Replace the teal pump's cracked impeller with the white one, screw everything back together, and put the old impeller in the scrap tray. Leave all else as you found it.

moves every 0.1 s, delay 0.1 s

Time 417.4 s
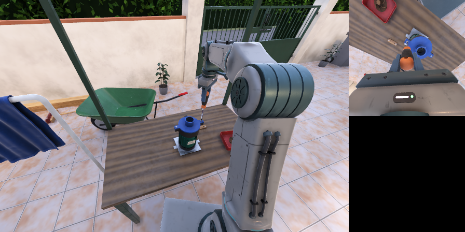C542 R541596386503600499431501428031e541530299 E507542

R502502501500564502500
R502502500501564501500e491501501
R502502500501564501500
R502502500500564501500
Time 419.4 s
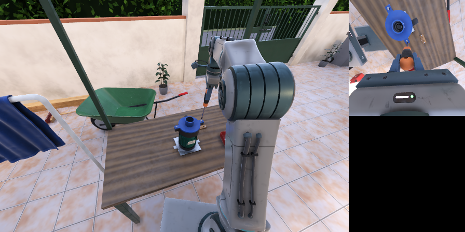C543 R542592385497600499502501600031e535530298 E507542

R499500502500438499500
R498500502500439499500
R498500501500439499500
R498500501500438499500
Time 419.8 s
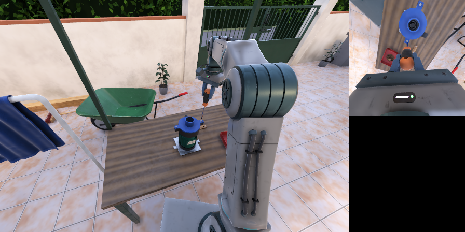C543 R542592386499600497424501565031e537531299 E507542

R498500501500438499500
R498500500500438499500
R498499499500438499500
R498499499500439499500
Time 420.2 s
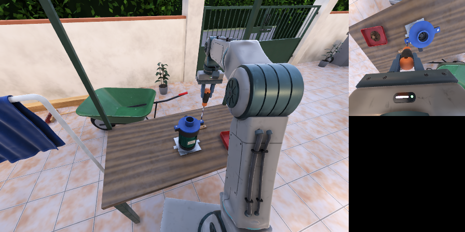C543 R541593386501600497401501484031e540531300 E507542

R498500499500439499500e502497496
R498500498500438499500
R499500497500438499500
R500499498500438499500
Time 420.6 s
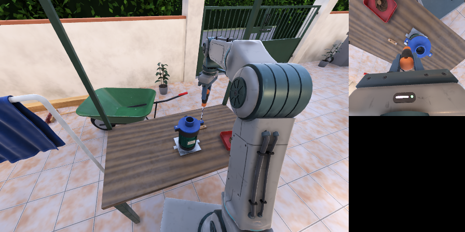C543 R540593386503600499449501414031e541530298 E507542

R500500498500438499500
R500500497500438499500
R501500497500439499500
R501499498500443499500
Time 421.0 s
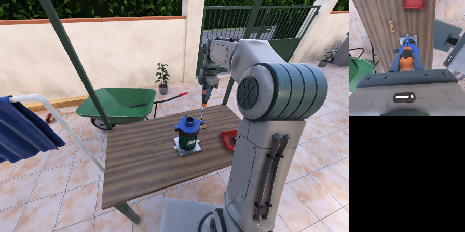C543 R540593385503600502534501406031e544529296 E507542

R501499499500462500500
hold
hold
hold
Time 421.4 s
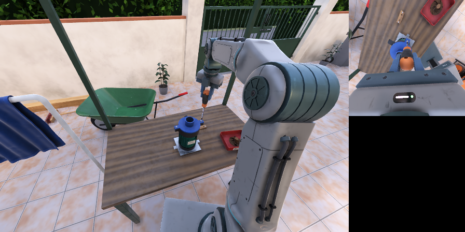C543 R541593384501600503578501438031e546528295 E507542

R500503500500500500500
R500507500
R500510500
R500511501500504500500
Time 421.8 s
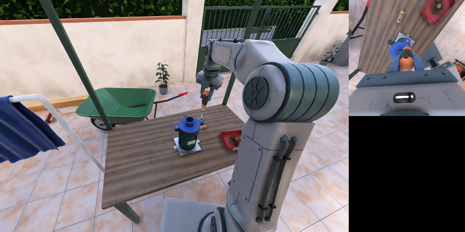C543 R540595384501600503578501438031e546529295 E507542

R500508501500524500500
R499504501500546501500
R499504502500558501500
R499504502500561501500
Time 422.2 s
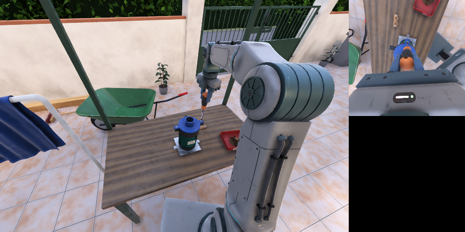C542 R540596385502600503546502411031e545529296 E507542

R500504503500562501500
R500504503500562502500
R501504502500562502500
R500504502500562501500
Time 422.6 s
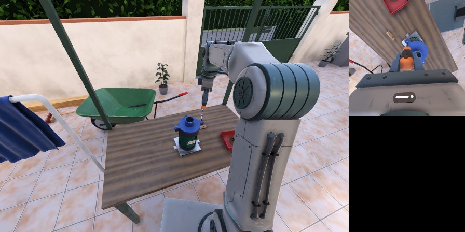C542 R540596386503600500463502407031e542529297 E507542

R501504502500562501500
R501504502500561502500
R502504501500561502500
R501504501500562501500
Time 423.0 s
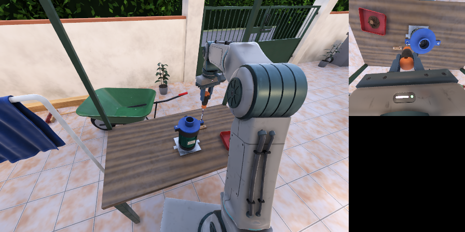C542 R541596386502600498405501468031e540530299 E507542

R501504500500562501500
R501504500500559501500e491501500
R501504500500539501500
R500504500500517501500
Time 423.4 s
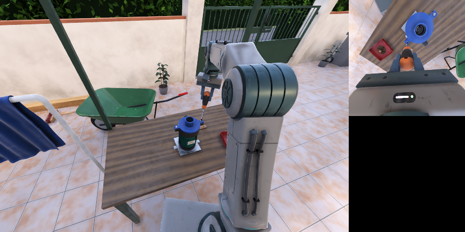C542 R542596386500600497411501546031e537531300 E507542

hold
R500504500500503501500
R499503501500502500500
R499502501500497500500
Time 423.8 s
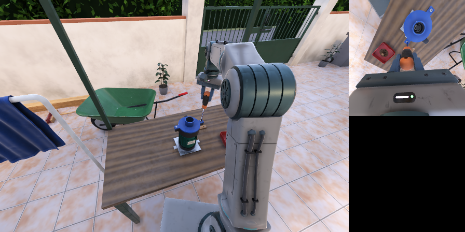C542 R542596386500600497414501551031e537531300 E507542

R499500501500491500500
R500495501500492501500
R500490500
R500491499
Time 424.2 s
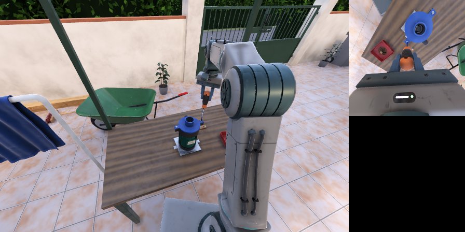C543 R542595386500600497410501543031e537531300 E507542

hold
hold
hold
R499491501500498499507
R496483503501495499500
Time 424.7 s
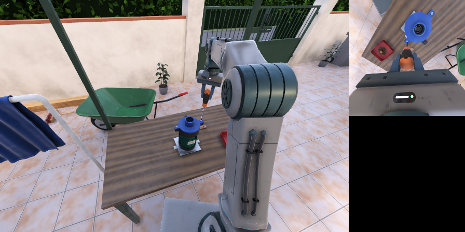C543 R542594386500600497410501543031e537531300 E507542

R484488514502488497500
R472501524503480494500
R464517531504472491500
R463525531504467489500
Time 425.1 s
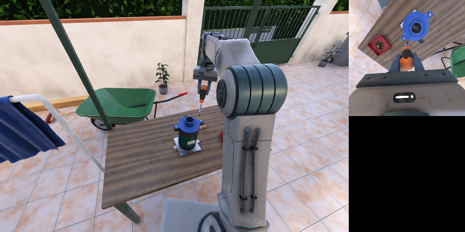C542 R536590391504600500404504528031e534533303 E507542

R466530530503463487507
R468533530501461485500
R469535529499458483500
R470536527498457481500
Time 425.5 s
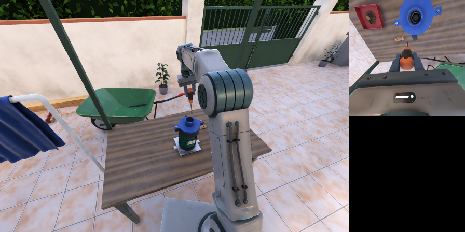C543 R522602404520598509405521478031e527539312 E507542

R471537527496456479500
R472538526494456477500
R474540525491457475500
R475541524490459474500
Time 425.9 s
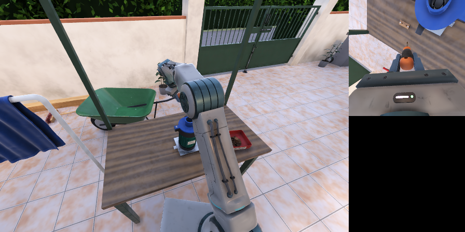C543 R510617415537590521445540427031e517549320 E507542

R476543522488462474500
R478544521487465474500
R480545519486468475500
R483546517487472476500
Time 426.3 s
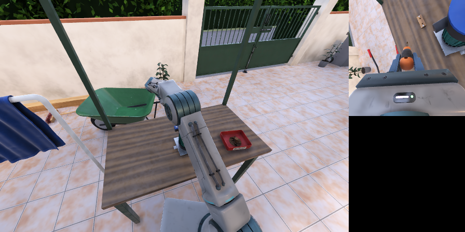C543 R500635424553578532507534406031e506564329 E507542

R487547513488476479500
R490547510489480482500
R494542506492487487500
R495536501495492491500
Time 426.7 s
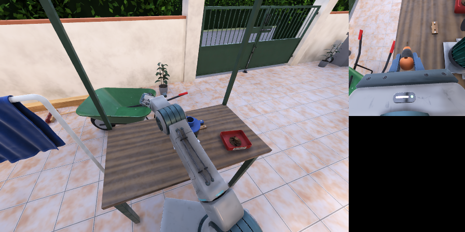C543 R494654430563567539547508412031e497582335 E507542

R491533496
R487533492
R485535490
R487534491
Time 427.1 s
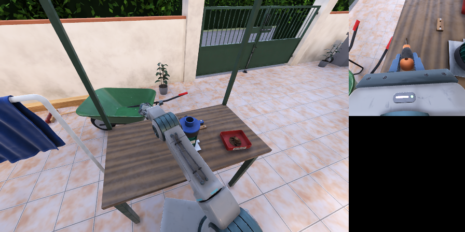C543 R490669429565564541553500415032e492593336 E507542

R490532493
R493529495
R495524497
R497518498
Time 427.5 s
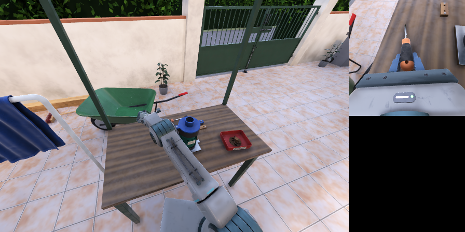C543 R486682426565564541553500415032e489603336 E507542

R499511499
hold
hold
R500503500499500501526
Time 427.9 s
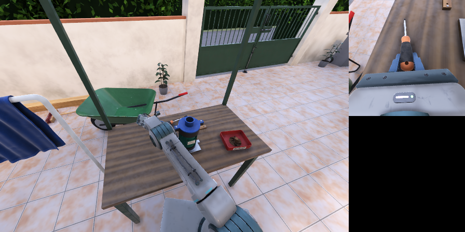C542 R485686426565564541553500415031e488607336 E507542

hold
hold
R502504498500500500500
hold
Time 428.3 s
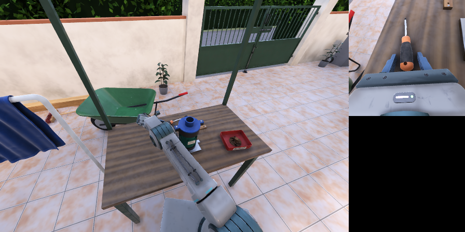C542 R485686426565564541553500415057e488607336 E507542

hold
R498494496499500500513
R494484494
R490469492
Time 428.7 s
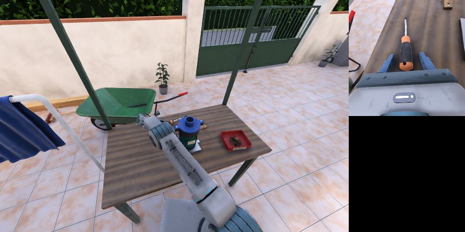C543 R485686425565564541554500416070e488606336 E507542

R489461490500501501500
R492455489
R497452487
R502450486
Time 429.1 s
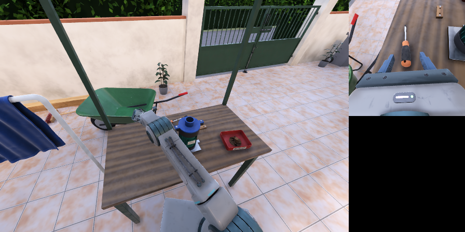C543 R481671422565564541553500415070e487594332 E507542

R504450486
R506451486
R507453486
R507466487
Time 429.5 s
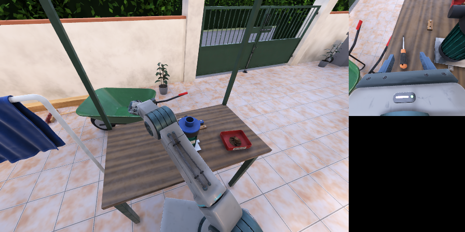C543 R482651416565564541553500415070e489576326 E507542

R506481490
R503493494
hold
hold
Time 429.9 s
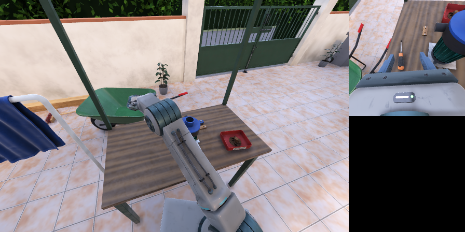C543 R484641412565564541553500415070e492566322 E507542

hold
hold
hold
hold
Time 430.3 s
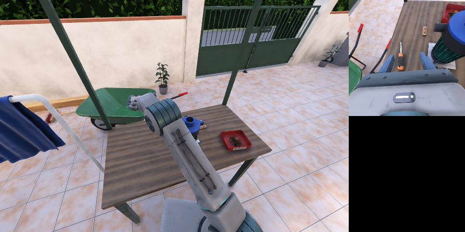C543 R484641412565564541553500415070e492566322 E507542

hold
hold
hold
hold
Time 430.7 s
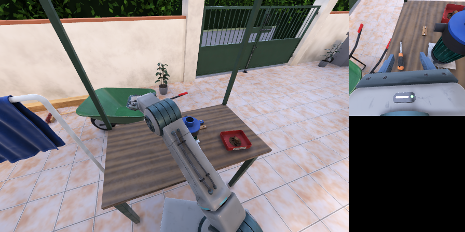C543 R484641412565564541553500415070e492566322 E507542

done
